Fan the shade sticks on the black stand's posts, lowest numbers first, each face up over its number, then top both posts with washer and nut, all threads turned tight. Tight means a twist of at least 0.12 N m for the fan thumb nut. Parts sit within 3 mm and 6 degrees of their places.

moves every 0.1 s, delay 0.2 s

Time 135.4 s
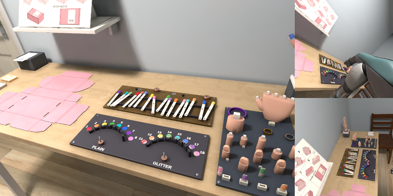C534 R394562343538588529575452546096t515488623i521606624m504606625e379446328

hold
B501500497
B502500488
B505500475
B508500461
R501500499 B510500450
B512499440
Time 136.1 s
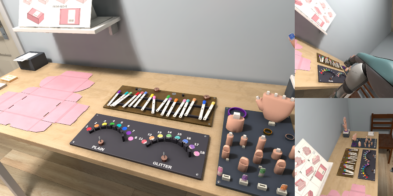C534 R399562338540588527577452542096t515488623i521606624m504606625e384446324

B514499433
B515499427
B516499423
R501500499 B516499419
B516499419
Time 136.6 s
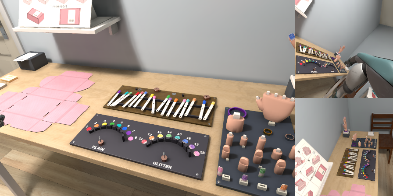C534 R420562313546588515586452519096t515488623i521606624m504606625e399446306

B516499421
R499500500500500500500 B515499426
B514499431
B512499439
B511499449
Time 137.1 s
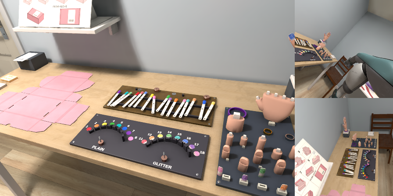C534 R432562286548588503588452497096t515488623i521606624m504606625e411446281

B508499461
B506500472
R500500501 B503500485
B503500495
B509500500
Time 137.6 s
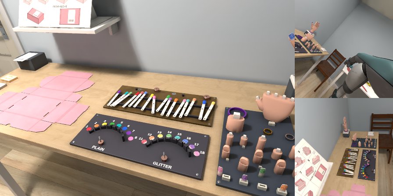C534 R435562270548588497587452486096t515488623i521606624m504606625e414446269

R500500500500500500500 B520500501
B531500501
B541500501
B549500500
B557500500
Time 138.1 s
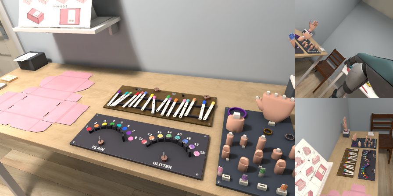C534 R447562269548588497587452486096t515488623i521606624m504606625e426446267

R501500500 B562500500
B568500500
B570500500
B571500500
B570500500
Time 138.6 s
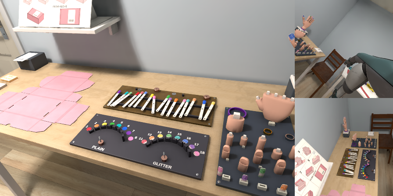C534 R479562264548588497587452486096t515488623i521606624m504606625e458446262

B568500500
B564500500
B558500500
B550500499
B542500499
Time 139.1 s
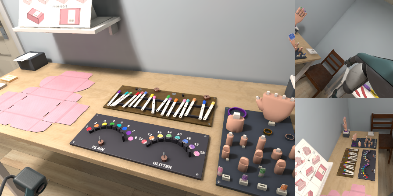C534 R513562258548588497587452486096t515488623i521606624m504606625e492446257

B533500500
B523500500
B512500500
B503500502
B501500507
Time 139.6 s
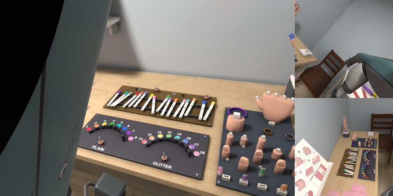C534 R529562256548588497587452486096t515488623i521606624m504606625e507446254

B502500515
B505500524
B506500532
R500500501 B508500540
B509500547
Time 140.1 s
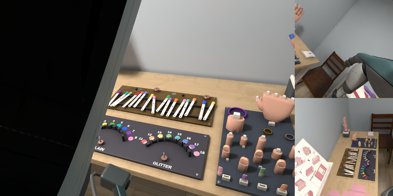C534 R530562263548588500587452491096t515488623i521606624m504606625e509446260

B511500553
B512500559
B513500565
B514501572
R499499501 B515501576
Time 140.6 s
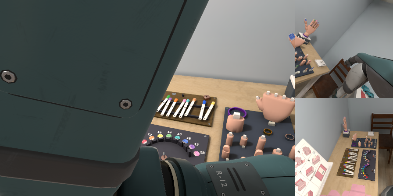C534 R534562285547588509587452509096t515488623i521606624m504606625e515446278

B516501579
R500500501500500500500 B516501581
B517501585
B517501587
B517501589
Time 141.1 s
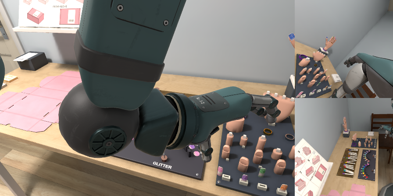C534 R532562318542588522581452533096t515488623i521606624m504606625e515446306

B517501590
B518501589
B518501587
B517501586
B516501583
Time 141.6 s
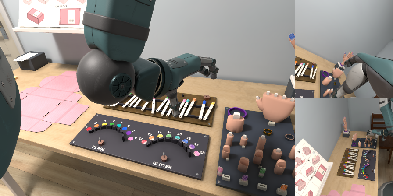C534 R519562352534588534567452557096t515488623i521606624m504606625e507446335

B515501580
B515501575
B514501571
B513501565
R500500500 B512501559
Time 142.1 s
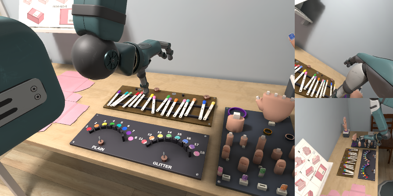C534 R500562377523588542549452573096t515488623i521606624m504606625e492446357

B511501552
B509501545
R501500500 B507501537
B506501529
B505501522
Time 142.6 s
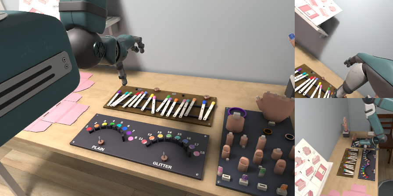C534 R483562390515588545535452581096t515488623i521606624m504606625e480446369

B503501514
R501500499 B501500506
hold
hold
hold
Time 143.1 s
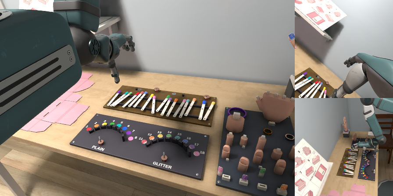C534 R479562393513588546531452582096t515488623i521606624m504606625e477446372

R500500501
hold
hold
hold
R509500505494503504500
R518500507489506508500
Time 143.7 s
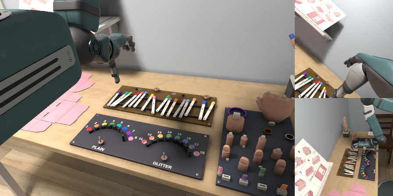C534 R479562393513588546531452582096t515488623i521606624m504606625e477446372

R521499502487508510500
R519500493486509510500
R516500487486509511500
R514500485486509511500
R514500484486510510500
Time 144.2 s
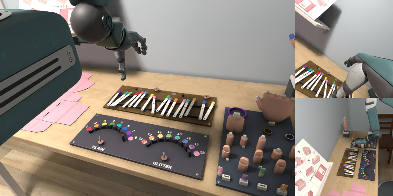C534 R488563390501598522551481584096t515488623i521606624m504606625e479431361

R515501485487510510500
R516501487487510510500
R517501490487510510500
R518501492487510511500
R518501492487510511500
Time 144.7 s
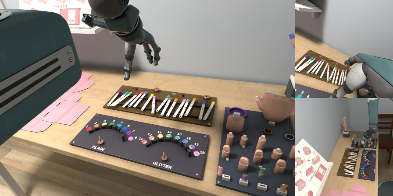C534 R494563384486599503565507576096t515488623i521606624m504606625e482422351

R518502491487510511500
R518502491488510510500
R518502491488510510500
R518502491488511511500
R518502491487511511500
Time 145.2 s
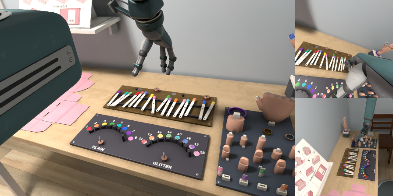C534 R503564378464592484573538556096t515488623i521606624m504606625e487420347

R517502491488510510500
R511501494493506506500
hold
R500500499
hold
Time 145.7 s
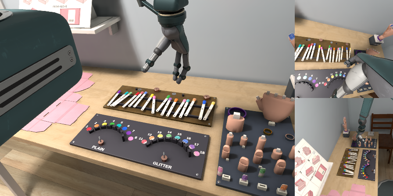C534 R508564375451584478574553541096t515488623i521606624m504606625e492423346

Rt513505501i500499500m500492500
Rt520513501i501494502m500479501
Rt518520501i501479504m500480500
Rt513520500i503479504m499485502
Rt508518498i502479502m500480496
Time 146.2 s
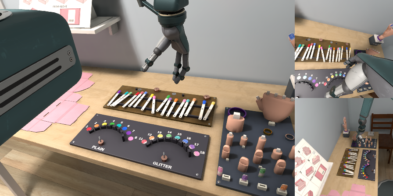C534 R508564375452585478574553541079t532500625i522598627m504589626e492423346

Ri500479499m501481495
Rt505506498i498479498m501481494
Rt506502498i498480496m501482492
Rt508501498i498480494m500483491
Rt508500498i498483494m500484490
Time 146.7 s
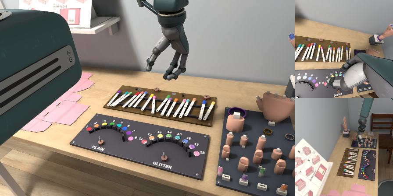C534 R508564375452585478574553541030t543518622i522563627m505562620e492423346

Ri499488495m500486489
Rm501487488
Rt501500500m500488487
Rt499508501m500490487
Rt497519501m500491486
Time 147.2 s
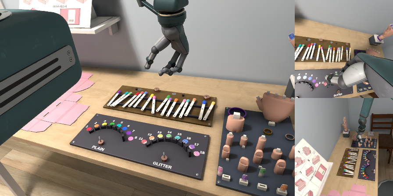C534 R508564375452585478574553541009t551518620i521545620m505537599e492423346

Rt496521500m500492486
Rt497520498m500495488
Rm500499491
Rm500501493
Rm500502494
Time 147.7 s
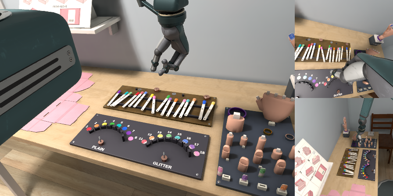C534 R508564375452585478574553541000t547543620i521545620m505529581e492423346

Rm500502495
Rm500503495
Rm500503495
Rm500503495
Rm500503496
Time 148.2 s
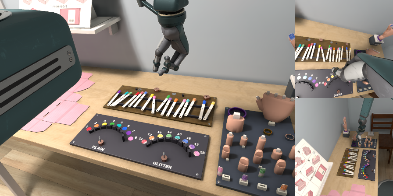C534 R508564375452585478574553541000t547544619i521545620m505532573e492423346

Rm500504496
R499501501m500504496
R494508508500498500500m500504496
R488516516499495500500m500503497
R482523523499492501500
R478528528500491500500
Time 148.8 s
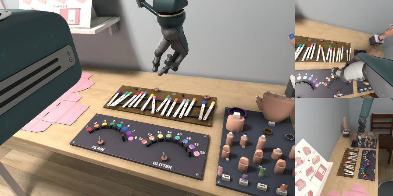C534 R506566377452585477573553543000t547544619i521545620m505539565e491426349

R475531530500491500500
R475532531500491500500
R475532531500491500500
R475531531500491500500
R475531531500492500500
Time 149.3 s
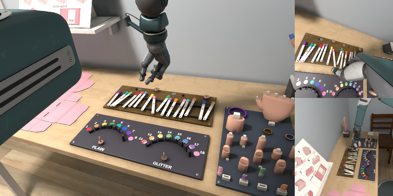C534 R495582392456584468565555553000t547544619i521545620m505540564e486441365

R475531531500492500500
R476532529501493500500
R478531527501494500500
R483530520500495500500
R489528513500497500500
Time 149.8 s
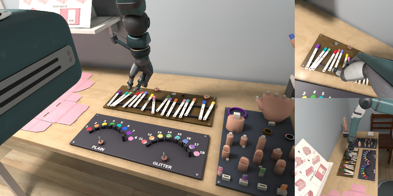C534 R482598407461583461556555562000t547544619i521545620m505540564e478459376

R495524507
R499518503
R500510500
hold
hold
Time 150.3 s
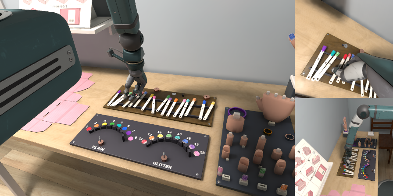C534 R478611412462583459553556564000t547544619i521545620m505540564e476470379

hold
Rt501490503
Rt502489502
hold
hold
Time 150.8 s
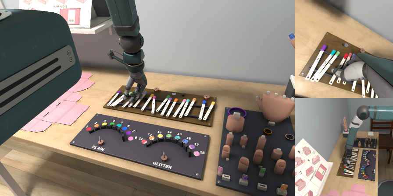C534 R478611412462583460554555564000t548538621i521545620m505540564e476470379

hold
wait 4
R497497501502499499500
R494495501504499499500
R492499501505499499500
R493504501505500499500
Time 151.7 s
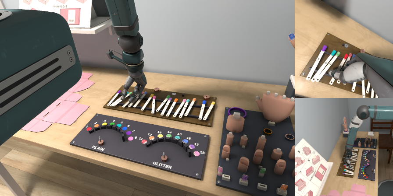C534 R477610412463585462553553566000t549534621i521545620m505540564e475468379

R496506500
R498506500
hold
hold
Ri500502501
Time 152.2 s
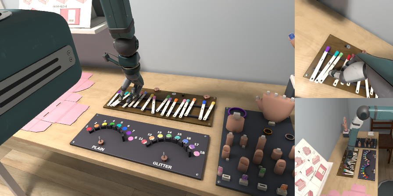C534 R475612413464587466554550568000t549534621i520544619m505540564e474469380

Ri500503501
Ri500501501
R500496500i500501501
R500493500
R500494500
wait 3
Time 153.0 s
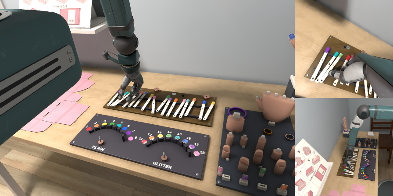C534 R475610413464587466554550568000t549534621i520545620m505540564e474467380

R507500498496500501500
R512501497493500502500
R510501498
R504501499498500501500
hold
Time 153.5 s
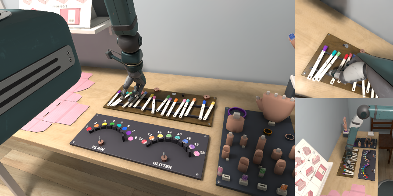C534 R479610412463584460553555565000t549534621i520545620m505540564e476469379

hold
R500500500500500500500t498511498
Rt498513497
hold
hold
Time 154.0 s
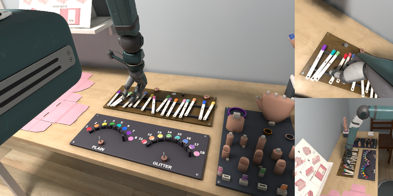C534 R479610412462584460553555564000t548541620i520545620m505540564e476469379

hold
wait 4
R499501501
R497503502
R497504502
R499505501
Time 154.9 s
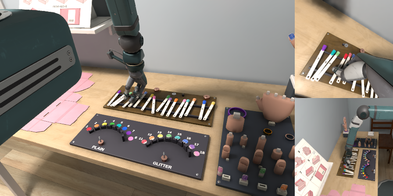C534 R478611412462584460553555564000t547546618i520545620m505540564e476470379

R499504501
R499502501i500501500
R497501502i500501500
R497502502
R499503501
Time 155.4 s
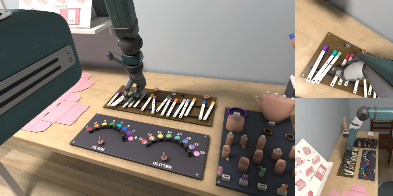C534 R477612413462584460553555565000t547546618i520544619m505540564e475471380

R500504500t500501500
R501504499
R500504499t501500500i500502502
Rt500499500
hold
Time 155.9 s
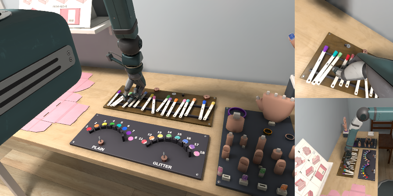C534 R477613413462584460553555565000t547547618i520540616m505540564e475472380

Rt500498501
hold
Ri500503502
R500498499t500498501
R500495499
R500492500
R500492500t500498500i500501500
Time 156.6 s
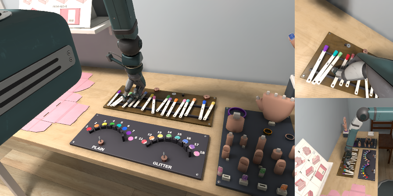C534 R477612413462584460553555564000t547544620i520541618m505540564e475472380

R500495500
R500498500
Rt500502500
Rt500503499
R501500500t499505499
R504500498
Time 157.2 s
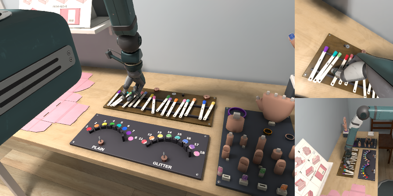C534 R477610413462583460553555564000t547543620i520542618m505540564e475469380

R506500495
hold
R502500498
hold
hold
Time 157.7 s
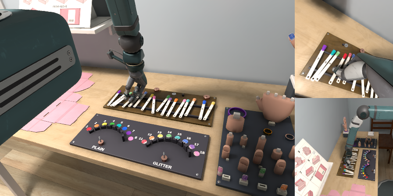C534 R479610412462584460553555565000t546547619i520542618m505540564e476469379

Rt498500500i501504502
Rt500500499
Rt501500500
hold
hold
hold
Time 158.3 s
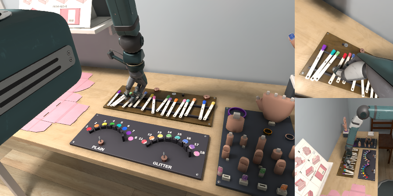C534 R479610412462584460553555564000t547547619i521545620m505540564e476469379

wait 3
R498501501500498500500t500499500
R496502503
R497504502500498500500
R499505501
R499504501
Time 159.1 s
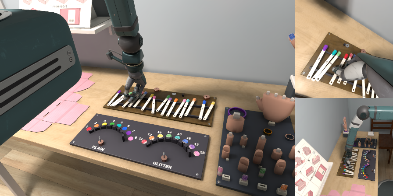C534 R478611412464584459552555566000t547547619i521545620m505540564e475470380

R499502501
R498501501
R498501501
R499502501
R500503500
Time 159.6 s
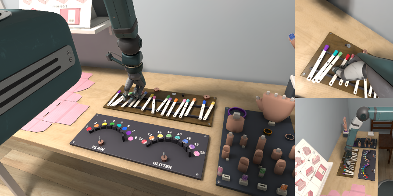C534 R477613413464584459551555566000t547546619i521545620m505540564e475472380

R501503500
R501502500
hold
hold
hold
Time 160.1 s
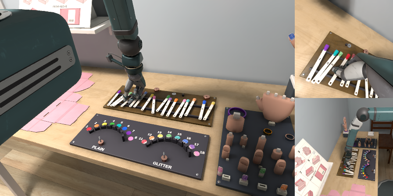C534 R477614413464584459551555566000t547546619i521545620m505540564e475473380

hold
Rt497500501
hold
hold
Rt497499501
Ri500499500
